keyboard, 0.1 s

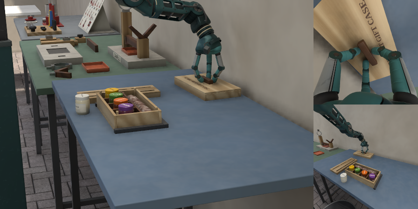R 180 446 1865, -1 100 0, -78 0 63, 34, tips 0 -25 153, 22 13 153, -22 13 153. Base. Camera 491, -1 28 96, 100 2 0

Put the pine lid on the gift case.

> x11 thumb 0 0 -1 index -2 -1 -3 middle 2 -1 -3
